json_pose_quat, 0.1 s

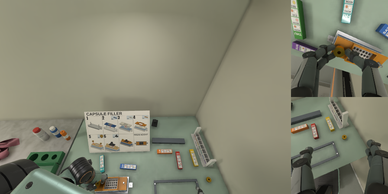R 296 -247 163, 68 0 -73, 0 -100 0, 126, tips 0 -75 146, 12 74 147, -12 74 147. L 175 310 78, 0 1 -100, 65 -76 0, 21, tips 0 21 145, 12 -18 147, -12 -16 147. Base. Camera 128 27 823, 70 24 -67, 32 -95 0
{"right": {"position": [0.296, -0.247, 0.163], "rotation": [0.001, 0.930, 0.002, 0.367], "gripper": 0.126, "thumb": [0.000, -0.075, 0.146], "index": [0.012, 0.074, 0.147], "middle": [-0.012, 0.074, 0.147]}, "left": {"position": [0.175, 0.310, 0.078], "rotation": [0.002, -0.938, -0.346, -0.001], "gripper": 0.021, "thumb": [0.000, 0.021, 0.145], "index": [0.012, -0.018, 0.147], "middle": [-0.012, -0.016, 0.147]}, "base": [0.000, 0.000, 0.000]}

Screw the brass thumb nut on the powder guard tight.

{"right": {"rotation": [0.001, 0.931, 0.002, 0.366]}, "left": {"position": [0.174, 0.309, 0.078], "rotation": [0.001, -0.995, -0.102, -0.002], "gripper": 0.018, "thumb": [0.000, 0.020, 0.145], "index": [0.012, -0.015, 0.146], "middle": [-0.012, -0.013, 0.147]}}
